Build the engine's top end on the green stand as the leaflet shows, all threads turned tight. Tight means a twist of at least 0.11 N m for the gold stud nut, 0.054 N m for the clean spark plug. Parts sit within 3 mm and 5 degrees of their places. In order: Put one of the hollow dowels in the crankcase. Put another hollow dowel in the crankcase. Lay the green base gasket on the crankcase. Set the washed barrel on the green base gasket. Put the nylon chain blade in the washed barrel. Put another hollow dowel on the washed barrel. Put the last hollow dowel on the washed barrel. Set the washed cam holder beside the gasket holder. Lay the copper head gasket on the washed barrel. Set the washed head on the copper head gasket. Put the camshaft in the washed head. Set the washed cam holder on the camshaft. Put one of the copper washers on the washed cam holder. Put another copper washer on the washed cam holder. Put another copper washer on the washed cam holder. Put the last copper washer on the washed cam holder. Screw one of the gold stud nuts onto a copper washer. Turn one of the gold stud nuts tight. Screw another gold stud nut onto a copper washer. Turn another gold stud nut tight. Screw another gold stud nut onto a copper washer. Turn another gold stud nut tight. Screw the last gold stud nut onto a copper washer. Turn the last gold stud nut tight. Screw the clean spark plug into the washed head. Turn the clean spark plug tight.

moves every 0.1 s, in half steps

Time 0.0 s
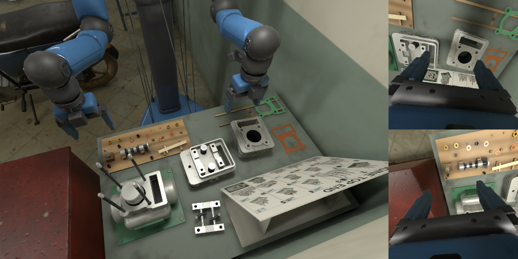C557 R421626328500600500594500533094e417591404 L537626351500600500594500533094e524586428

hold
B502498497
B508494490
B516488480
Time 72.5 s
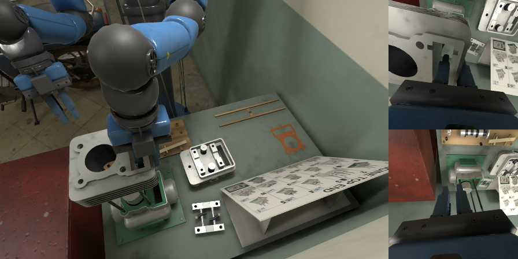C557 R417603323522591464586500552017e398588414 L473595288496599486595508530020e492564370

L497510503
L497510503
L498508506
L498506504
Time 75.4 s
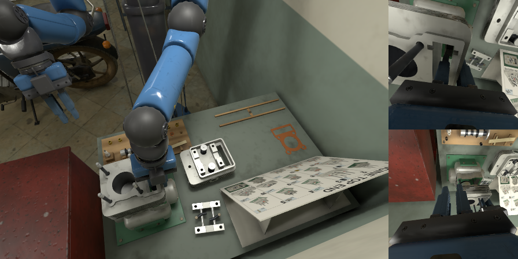C557 R417603323522591464586500552017e398588414 L473631288497599487595507530020e492568375

L500506504
L498516504
L497524503
L497520501
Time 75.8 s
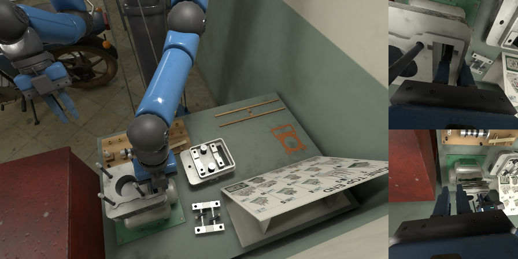C557 R417603323522591464586500552017e398588414 L473638289497599487595507531020e492567374

L497508501
L498500499
L498498499
L498496504
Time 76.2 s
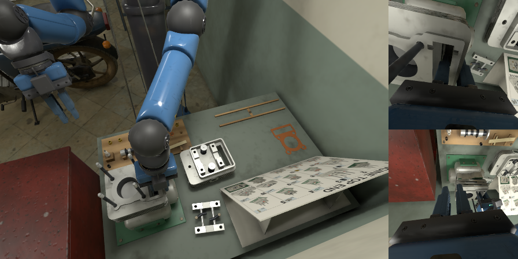C557 R417603323522591464586500552017e398588414 L473640288497599487595507530020e492566373

L497496507
L495496502
L496496500
L499494502
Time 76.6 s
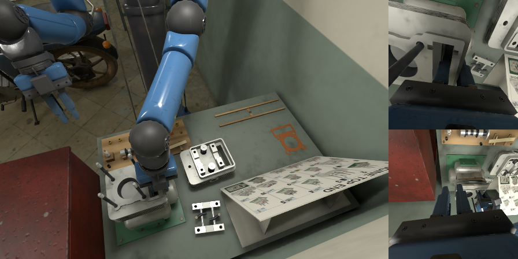C557 R417603323522591464585500552017e398588414 L473642288497599487595507530020e492566373

L500496504
L500498504
L497498501
L497496501
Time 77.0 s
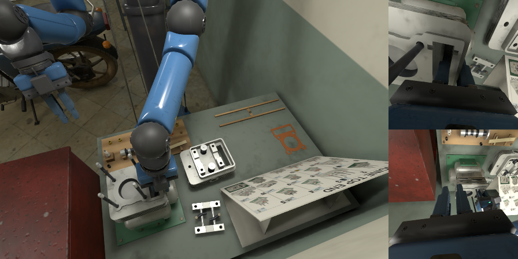C557 R417603323522591464586500552017e398588414 L473644288497599487595507530020e492566372

L497494501
hold
hold
L497500501498500499510
L497500501498502499506
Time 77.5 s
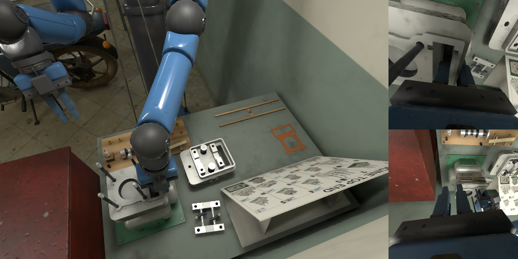C557 R417603323522591464585500552017e398588414 L473644288498599487595506530020e491565372

hold
L497500503500500504500
hold
hold
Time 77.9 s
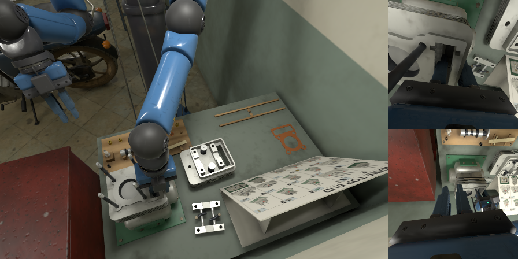C557 R417603323522591464586500552017e398588414 L472644288497599487595507530026e491565372

hold
L502500501
hold
hold
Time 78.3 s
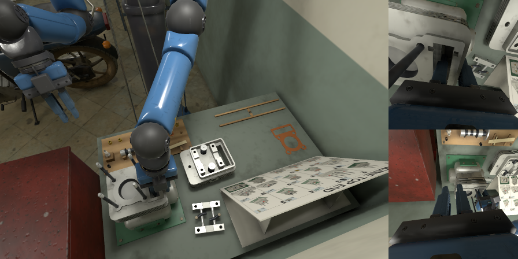C557 R417603323522591464586500552017e398588414 L472644288497599487595507530026e492566372

hold
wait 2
L502502501
hold
hold
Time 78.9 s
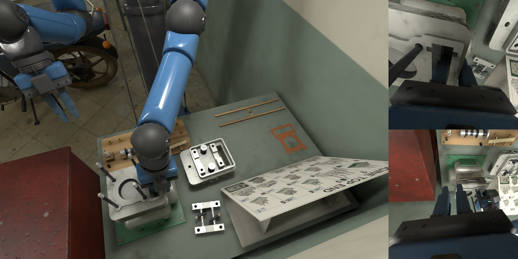C557 R417603323522591464586500552017e398588414 L473644289497599487595507530026e492566372

hold
R506506502503504499507 L500482500
R514514503507512499500 L500464500
R524526505510520496500 L500446500
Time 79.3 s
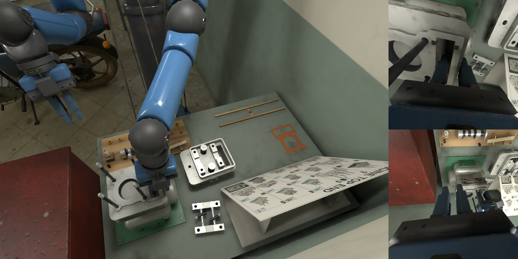C557 R419605323521592466589497546018e398588414 L473639288497599486595507530026e492566373

R532534506513526495500 L506438502
R536538508517530494500 L520448508
R536540506517532494500 L538466513
R538542507516532493500 L553480519498504499500
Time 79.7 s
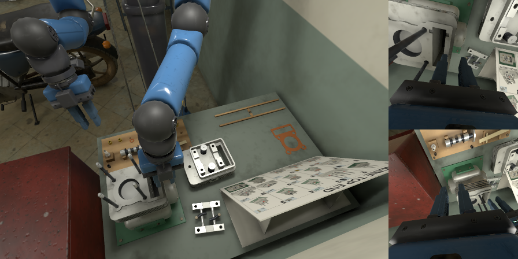C557 R427614325518595473597489523024e399588413 L478629290497599486595507530026e494570376

R538540507516532493500 L560488527494510498500
R538538507517532494500 L562496538491518496500
R537538509517532496500 L562498545486524497500
R537540509515532495500 L565500548483528495500
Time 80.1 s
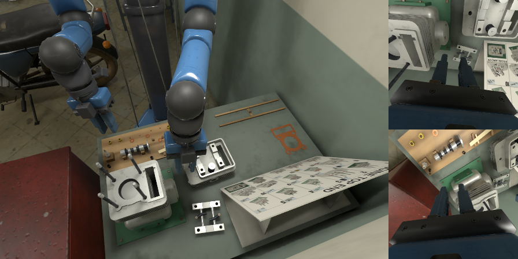C557 R435624327515597481599484497024e400588410 L492628299496597478599507514026e501578389

R537542509516532493500 L568502549481530494500
R539540509517532494500 L568502551483532495500
R539540509517532494500 L568500551483532495500
R538542507516532493500 L567500549483530495500
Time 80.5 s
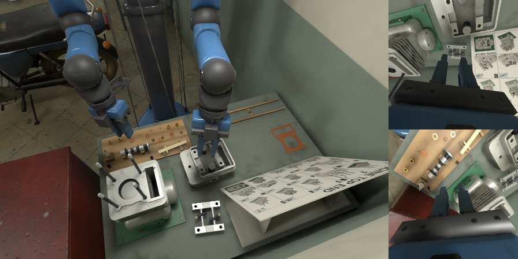C557 R444633329516598490594482470024e402588407 L507628311493594466599504489026e506585407

R538542507516532493500 L561500546484528496500
R537540509518532492500 L544500535488520497500
R536540508518532492500 L528500522493512497500
R534542507517532494500 L513500510496506498500
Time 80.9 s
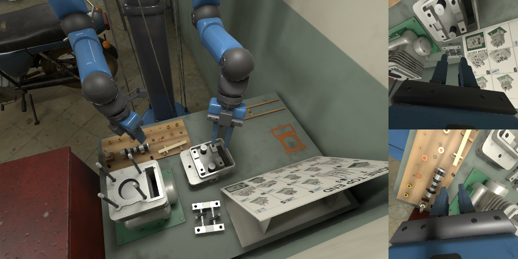C557 R452643331519598499582483446024e404587403 L516628318489591459597500475026e507587419

R534544507517532494500
R533544509517532494500
R530544510517532494500
R527546509515532495500
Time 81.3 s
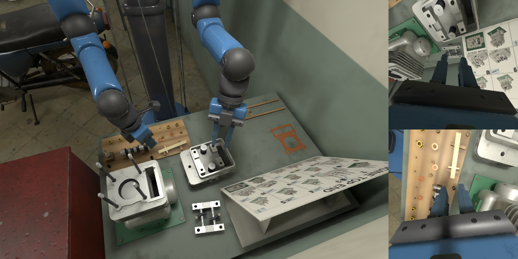C557 R460653332524597507565490425024e407586398 L516628318489591459597500475026e507587419

R524548510514532497500
R522550509516532498500
R516550509515530500500
R510538506509524499500
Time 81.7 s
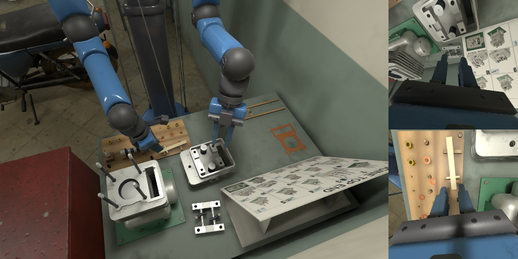C557 R464664334527596512546499411024e410585394 L516628318489591459597500475026e507587419

R504524506504514500500
R500512504503506499500
hold
R500498500500500500500
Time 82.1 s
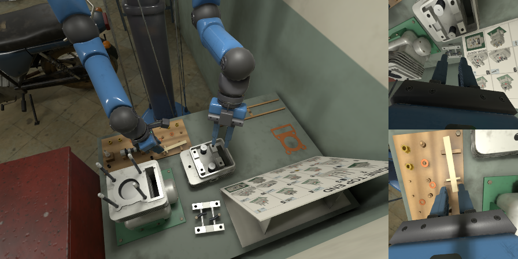C557 R464666335528595513542500409024e410585393 L516628318489591459597500475026e507587419

hold
hold
hold
R503510499
R503520499
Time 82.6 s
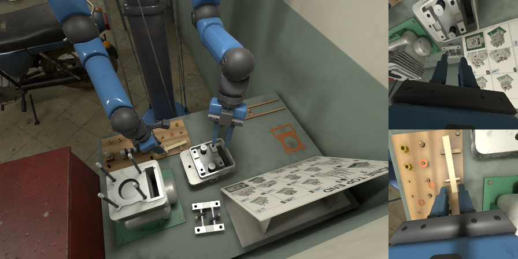C557 R465668335528595513542500409024e411584393 L516628318489591459597500475026e507587419

R503524499501502503500
R503526499
R501522498
R500514500
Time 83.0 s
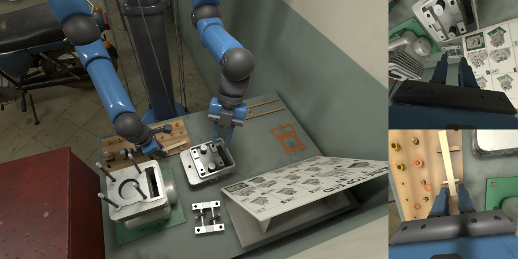C557 R465673334527595513541501409024e413583390 L516628318489591459597500475026e507587419

R500508500
hold
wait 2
R500498500500500500476
hold
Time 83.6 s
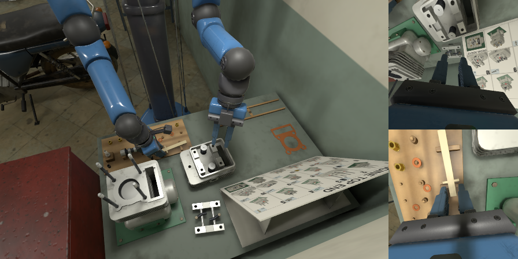C557 R465674334527595513541501409024e413583389 L516628318489591459597500475026e507587419

hold
hold
hold
hold
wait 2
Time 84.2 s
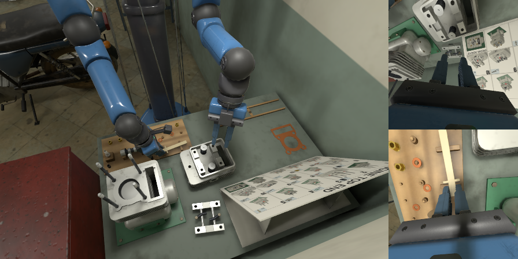C557 R465674334527595513541501409013e413583389 L516628318489591459597500475026e507587419

R500486500
R500470500
R502464494495496502500
R503462486490492504500
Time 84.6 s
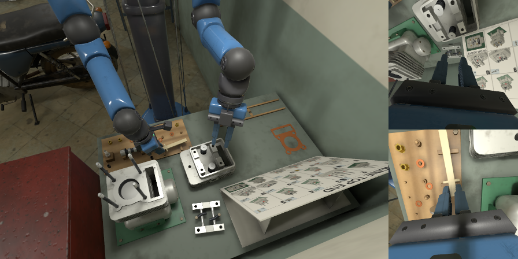C557 R465669334526596512542499409013e412584391 L516628318489591459597500475026e507587419

R504466480483488506500
R503470476477484508500
R502474475474480511500
R499476476473478513500
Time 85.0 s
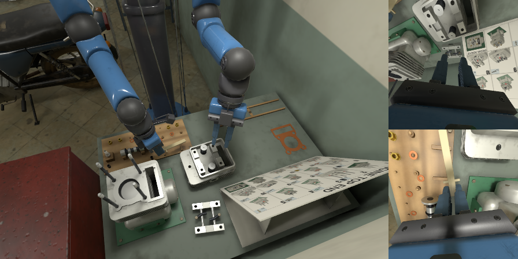C557 R466661328518598496555487418013e412585394 L516628318489591459597500475026e507587419

R498478480474478515500
R496480483474478515500
R495480485475478514500
R495478485475478514500
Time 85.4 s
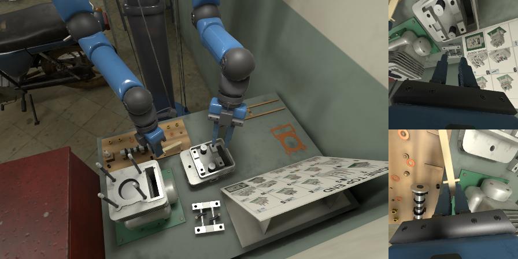C557 R465656324509597479570479432013e411586398 L516628318489591459597500475026e507587419

R495478485477478514500
R495476485477476514500
R497472486475476514500
R499472487473478513500
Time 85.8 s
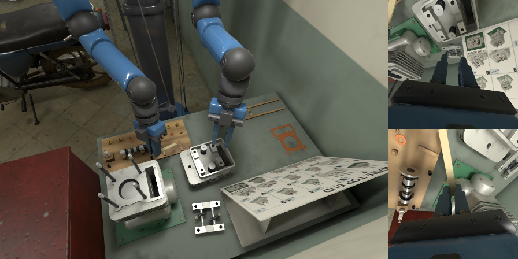C557 R464651321505592462583476450013e409586402 L516628318489591459597500475026e507587419

R501468487474478511500
R503462488474476511500
R503456486473476508500
R506450485474478507500
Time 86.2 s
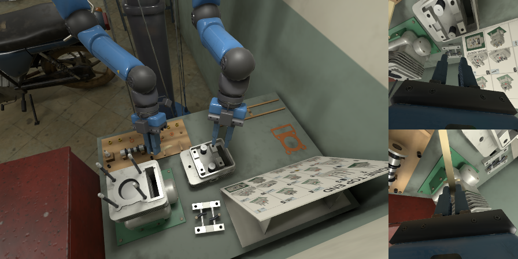C557 R465642318507583445592474471013e406587407 L516628318489591459597500475026e507587419

R506444485472478506500
R508440486471478503500
R509434484471478503500
R508430481471480501500
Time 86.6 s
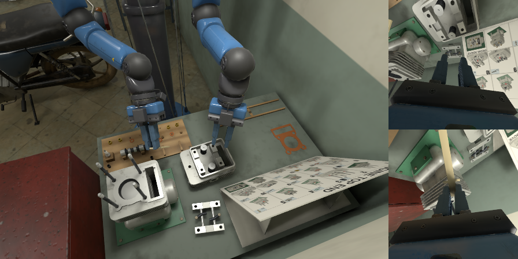C557 R467628314515569430596473494013e401588411 L516628318489591459597500475026e507587419

R506426479470480501500
R503426476467480502500
R501428470468482504500
R498434469469484507500
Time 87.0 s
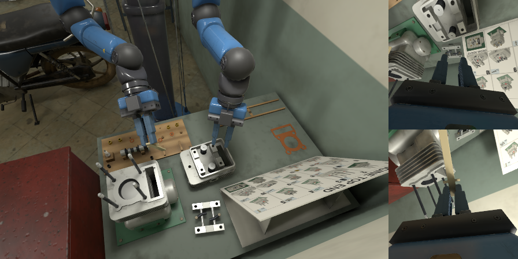C557 R467611309525552418596476514013e398588415 L516628318489591459597500475026e507587419

R496444466468486509500
R495454465469486513500
R493466465472488517500
R492478467475490518500
